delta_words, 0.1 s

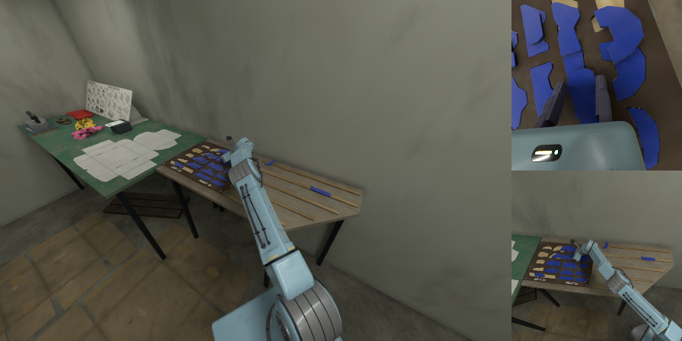R -175 580 878, -61 63 48, 62 1 78, 45. Head -26 38. Camera 620, 0 62 79, 100 0 0

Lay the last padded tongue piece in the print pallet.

R right 1 down 2 close 3
